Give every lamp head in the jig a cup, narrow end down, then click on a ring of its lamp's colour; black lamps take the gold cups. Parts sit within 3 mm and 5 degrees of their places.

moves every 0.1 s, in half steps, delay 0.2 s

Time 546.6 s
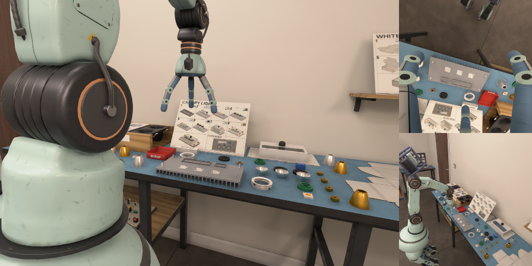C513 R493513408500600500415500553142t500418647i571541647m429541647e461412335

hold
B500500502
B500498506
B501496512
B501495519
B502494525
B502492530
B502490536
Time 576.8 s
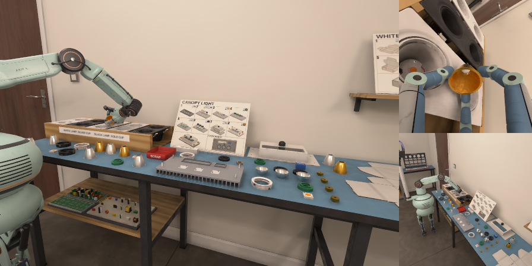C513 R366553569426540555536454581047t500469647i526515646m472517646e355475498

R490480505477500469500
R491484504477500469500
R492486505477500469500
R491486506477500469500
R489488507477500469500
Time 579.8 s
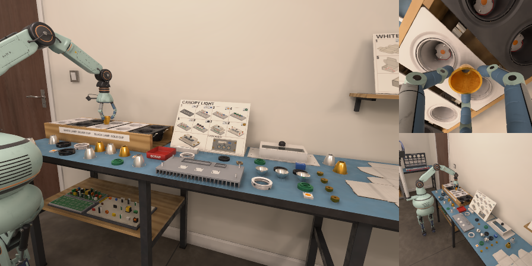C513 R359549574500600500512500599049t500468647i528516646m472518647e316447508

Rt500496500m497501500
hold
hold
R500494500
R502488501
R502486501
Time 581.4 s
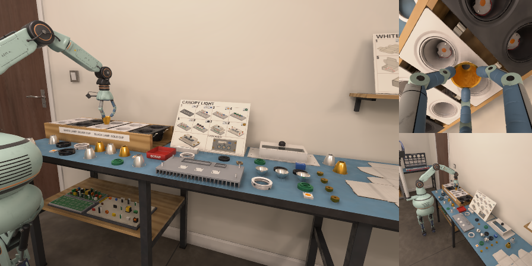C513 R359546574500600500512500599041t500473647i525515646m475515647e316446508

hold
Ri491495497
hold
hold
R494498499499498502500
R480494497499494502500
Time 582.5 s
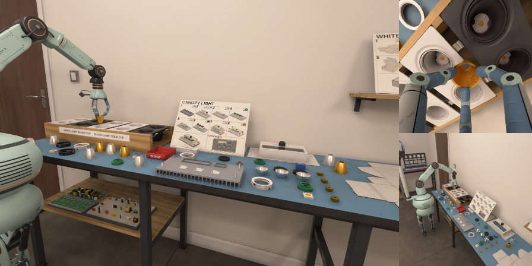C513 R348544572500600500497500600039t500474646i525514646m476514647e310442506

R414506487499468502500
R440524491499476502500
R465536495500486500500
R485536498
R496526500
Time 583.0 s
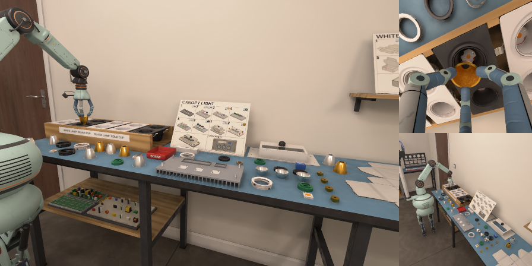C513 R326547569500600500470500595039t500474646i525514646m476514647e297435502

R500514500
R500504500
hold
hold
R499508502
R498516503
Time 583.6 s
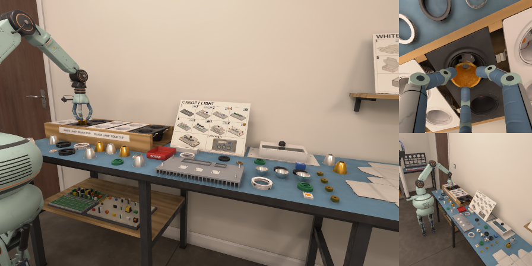C513 R325551569500600500469500595039t500474646i524514646m476514647e297437504

R500526504
R500534504
R500530504
R501520503
R500510500502500501500t500504499i494497498m506497498
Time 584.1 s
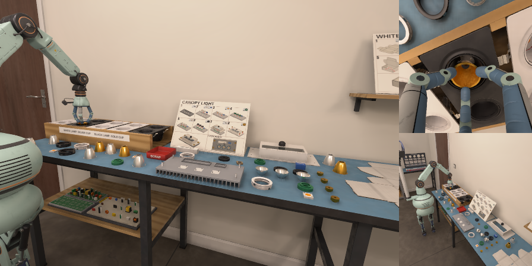C513 R325557570500600500469500595039t500474646i524514646m476514647e298440507

Rt500499500i499499500m501499499
Rt500496500i502501500m498501499
Rt500495500m497501500
Ri502502500m497502500
Rm498501501
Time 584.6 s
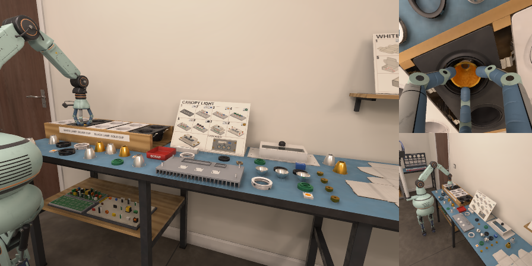C513 R325560570500600500469499595040t500473646i525514646m476514646e298441508

hold
R502498501m498501501
R502490501t500500501m498502501
R500482500t500495501i506503501m492505501
R500474500t500495500i505502500m494503500
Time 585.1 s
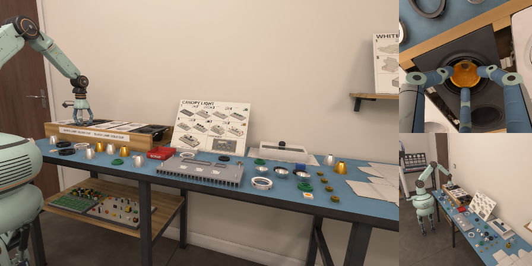C513 R325559570500600500469499595044t500469646i526515646m475514646e298441508

R500472500m497502500
R500482500
hold
hold
hold
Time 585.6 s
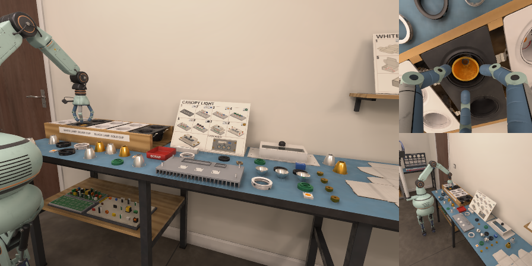C513 R325554570500600500469499595056t500464647i531518646m469518647e297438505

R507498493500496500500t500497500i503502500m497501499
R519496481500492500500
R539496463500484500500m498501500
R557496446500476500500
R569496434500470500500
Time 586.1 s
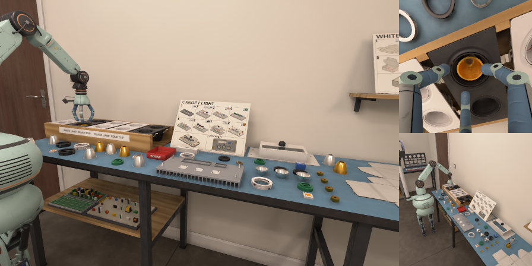C513 R328553567500600500465499594061t500462647i533519646m467519646e298437504

R574496430500468500500
R576496427498466499500
R575496429498466499500
R576496430500466500500
R576496430500468500500
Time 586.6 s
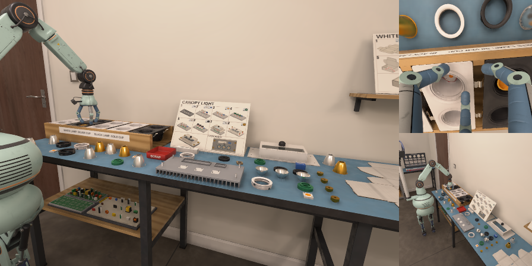C513 R347552549499600500439499579062t500461647i534519646m466520647e307432496

R576496427498468499500
R576496427498466499500
R576496430501466498500
R577496428501466498500
R575496429498466499500
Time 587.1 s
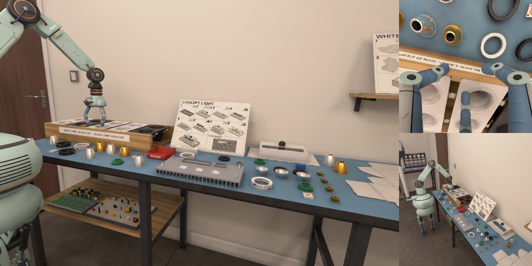C513 R368551529499600500417499556062t500461647i534519646m466520647e317430488

R575498429498466499500
R568510436498466499500
R556524448498466499500
R536546468501470498500
R519562484501472498500
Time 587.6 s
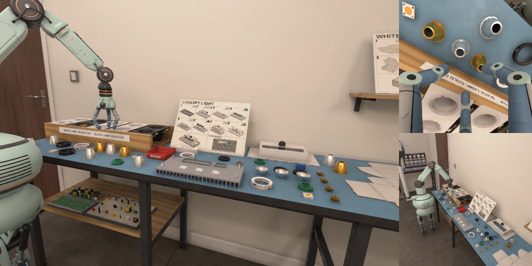C513 R388552510499600500404499527062t500461647i534519646m466519647e329431480

R506554494499480497500
R501538498498488499500
R500518500500494500500
hold
hold
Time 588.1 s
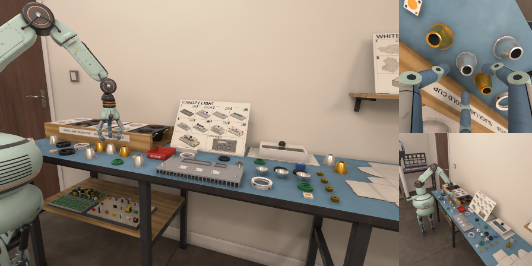C513 R392564507499600500400499507062t500461647i534519646m466519647e338437481

R497512501
R497526501m501500500
R497542501t500504499i495497499m505497498
R497554501t500505500i496498500m504497500
R497552501t500511500i490495500m510494500
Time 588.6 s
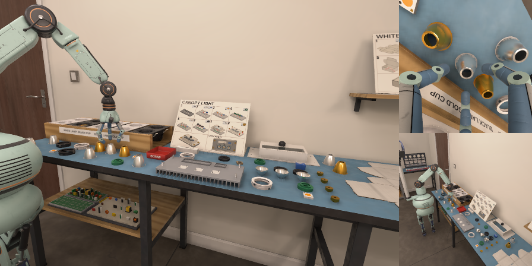C513 R392568507499600500400499507062t500461646i534519646m467519647e339439482

R497538501t500511501i491495501m509495501
R498520499t500501500i498499500m502499500
R500506500t500505499i493496498m507496498
Rt500507498i492495497m508495497
Rt500507498i492495497
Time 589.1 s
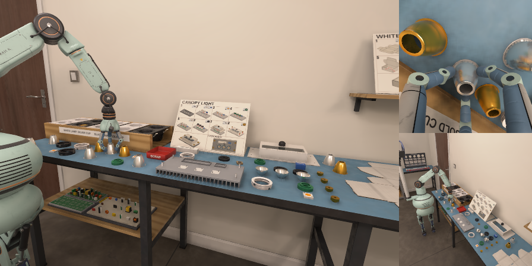C513 R391578507499600500400499507042t500471647i525515647m475514647e344445485

R500498500i492495497
R500490500499500497500t500505498i493496498m506497498
R500476500m507496497
R498452499496504491500i492495497m508496497
R498430499493508484500
R497412501490510475500i492496497
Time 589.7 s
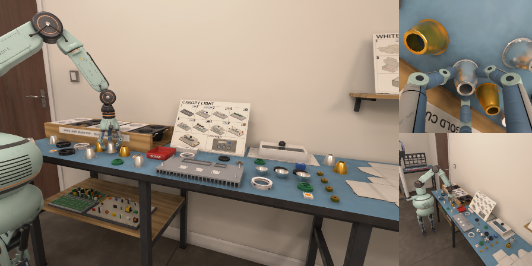C513 R391576507501600500400501507038t500473646i524514646m477513646e342443485

R496410502488512469500
R492416509488514467500
R488426519485514467500
R481452542485514467500
R472476565486514466500
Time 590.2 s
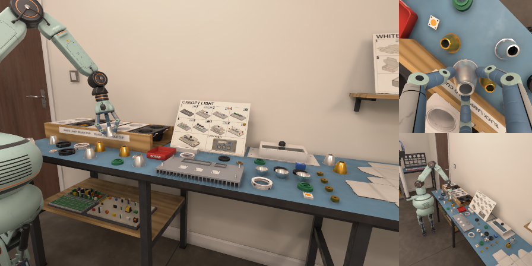C513 R391554507524597490405525516038t500473646i524514646m477513646e324429482

R464492581486514466500
R461500589488516467500
R460504591488516467500
R460506591488514467500
R459506592489512465500
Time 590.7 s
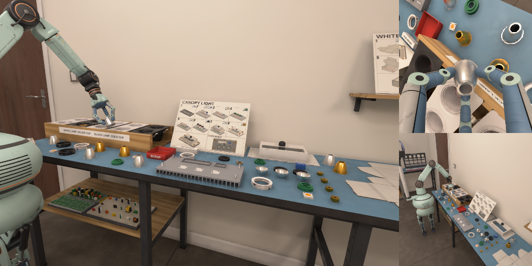C513 R383546525550583474420556523038t500473646i524514646m477513646e311432495

R459506592489514465500
R461506589488514467500
R462506592488514467500
R463506590488512467500
R461508589487512468500
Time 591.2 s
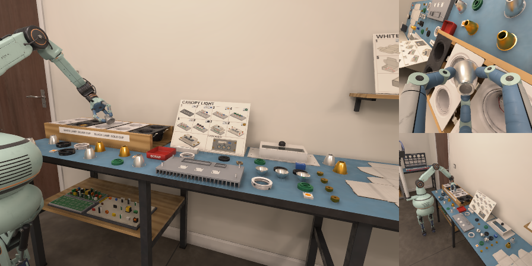C513 R372547549568559457445580524038t500473646i524514646m477513646e303452516

R465510579487512471500
R473512566490510475500
R484518542494506482500
R495520520496502491500
R499516506
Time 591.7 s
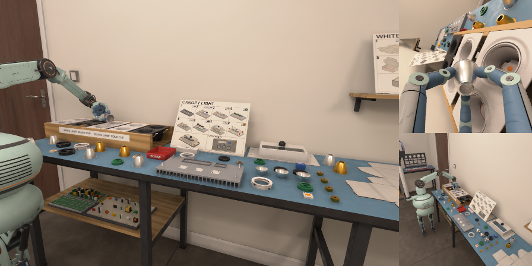C513 R363548572575533443473594519038t500473646i524514646m477513646e298487532

R502512501
hold
hold
Rt500506498i492497497m507495497
hold
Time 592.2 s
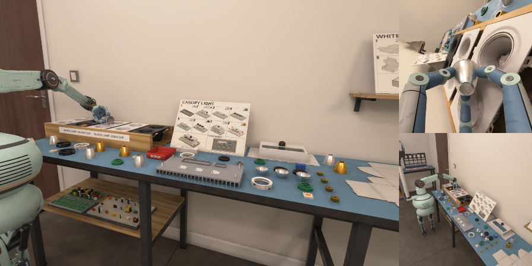C513 R362552574576529442477596518038t500473646i524514646m477513646e298496533

Rt500504498i494498498m505497498
Rt500501500i498499500m502499500
Rt500499500i501500500m500501500
Rt500497500i503501500m498502500
Rt500495500i505502500m496503500
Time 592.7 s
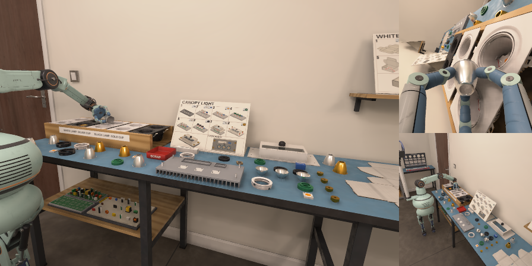C513 R362552574576529442477596518039t500473646i523514646m476513646e298496533

Rt500493500i507503500m494504500
Rt500495500i504502500m495503500
hold
Rt500494500i505503500m494503500
R495494504t500491500i508505500m492504500
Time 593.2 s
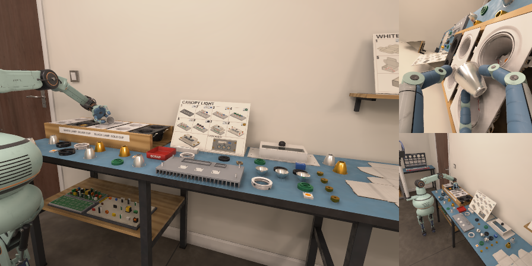C513 R362552574576529442477596518053t500465646i530517646m471517647e298496533

R489488507503502502500
R488484509507504507500
R491484506513506513500
R499488502520510517500m499501500
R507494497524514522500
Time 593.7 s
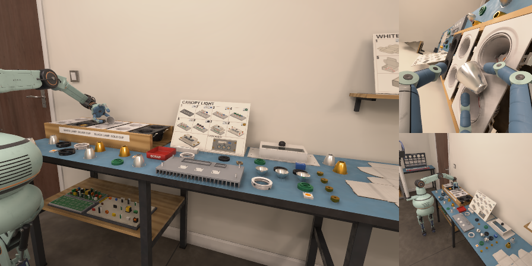C513 R360550575575532442475595520071t500456646i537522646m463521646e298495533

R508496495526514526500
R509496494527514524500
R509496494527514524500
R509496494526514526500
R509496494528514527500
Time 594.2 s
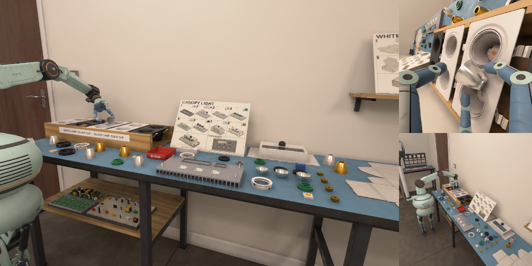C513 R361548575559559444461581544072t500456646i538522646m462522646e303482530

R509496494527514524500
R511496493527514524500
R511498493527514524500
R509498494526514526500
R509498494526514526500
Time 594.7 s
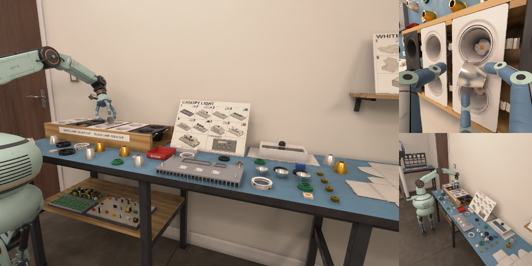C513 R363548573536583456452556568072t500456646i538522646m462522646e310468524

R510498492527514524500
R510498492527514524500
R510498492527514524500
R510498492526514526500
R510498492526514526500
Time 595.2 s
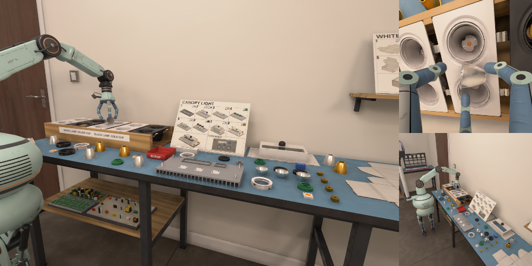C513 R364548572510597477453525585072t500456646i538522646m462522646e317457515

R510498492525514527500
R510500492520514529500
R511500493516516531500
R510500495516516531500
R511500493515516533500
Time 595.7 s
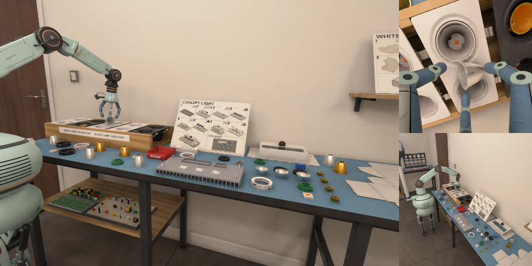C513 R366548570484599500463494593072t500456646i538522646m462522646e326452508

R512502491515514533500
R511502493515514533500
R510502492515516533500
R510502492514516534500
R511502493514516534500
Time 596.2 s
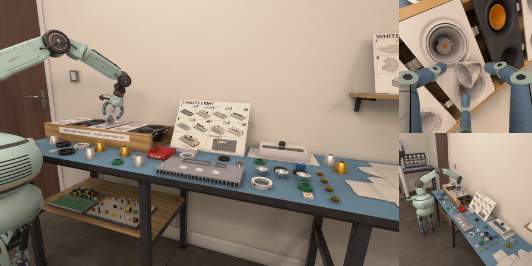C513 R368548569457588518482472594072t500456646i538522646m462522646e338457503

R511502493515516533500
R510502492513514532500
R510502492513514532500
R510502492515516533500
R510502492515516533500
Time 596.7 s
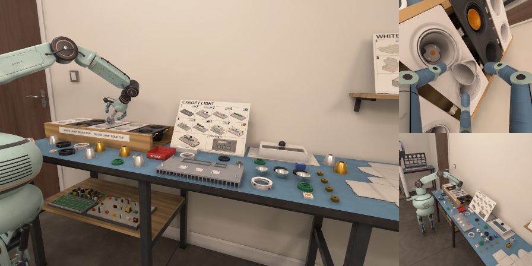C513 R370548567436568536507458591072t500456646i538522646m462522646e348464499

R509502494513514532500
R509504494513514529500
R506504494510510522500
R502500497508506514500
R501500498505504508500
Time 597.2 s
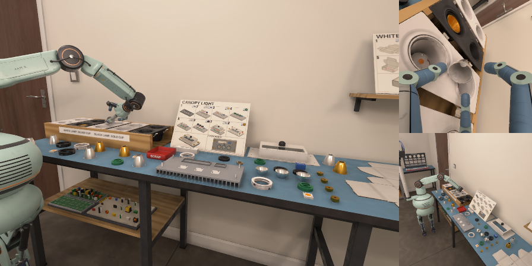C513 R373548566426541553533453582072t500456646i538522646m462522646e357473495

hold
hold
R496506502
R490510505
R484516511
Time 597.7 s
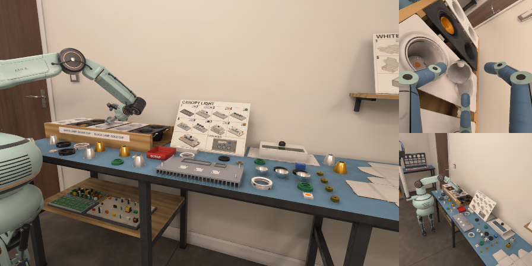C513 R373548565425534557539453579072t500456646i538522646m462522646e358476494

R480522513
R480522513498498499500
R481516512t500506500i495497500m505497500
R488510509t500512500i490494500m510494500
R495506504t500512500i490494500m510494500
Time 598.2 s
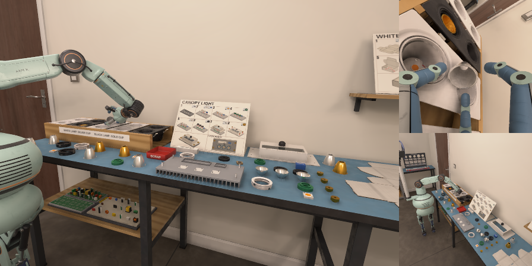C513 R369552568425534556538453580072t500456646i538522646m462522646e357477497

R499502502t500512500i490494500m510494500
Rt500500501i496498500m501499500
Rt500502499i498499499m505496498
Rt500506497i494497497m509493496
Ri495497498m508494497
